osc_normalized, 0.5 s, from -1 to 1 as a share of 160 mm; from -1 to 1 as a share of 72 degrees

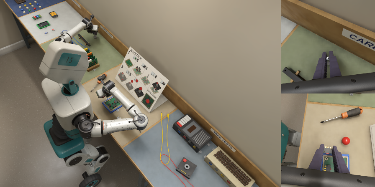R 290 51 78, -1 46 -89, 100 1 0, 27. L 568 733 45, 38 37 -85, 70 -72 0, 8. Base. Camera -99 -915 1483, 36 48 -80, 83 -55 5

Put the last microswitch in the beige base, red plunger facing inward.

[0.208, -0.188, -0.224, 0.004, 0.002, 0.053, 1.00, 0.001, -0.001, -0.003, 0.000, 0.000, 0.000, 1.00, 0.000, 0.000, 0.000]
